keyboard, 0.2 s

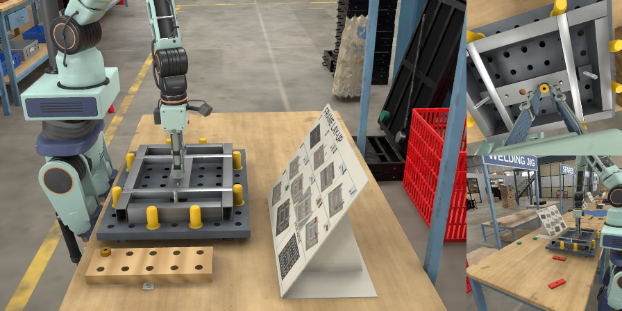R -152 598 1220, 0 100 0, 1 0 -100, 22. Base. Camera 1523, -1 42 91, 100 2 0

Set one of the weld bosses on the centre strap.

> d2 r1 x10
